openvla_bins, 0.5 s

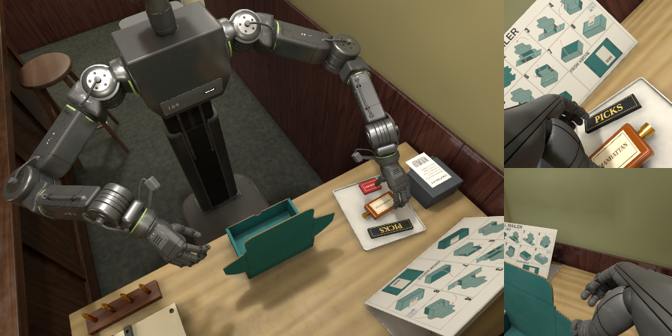R -113 163 726, 62 21 75, 50 63 -59, 26, tips 13 20 105, 18 59 105, 3 59 105, -10 59 102, -23 61 91. L 404 80 981, 11 58 81, -46 -69 56, 75, tips 13 5 105, 17 -83 105, 3 -83 105, -10 -83 102, -23 -83 88. Base. Camera 1818, -10 -58 -81

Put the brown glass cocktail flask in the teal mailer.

128 128 128 128 128 128 82 128 128 128 128 128 128 128 128 128 128 128 128 128 128 128 131 153 164 128 128 128 237 128 128 128 128 128 128 128 128 128 128 128 128 128 128 128 128 128 128
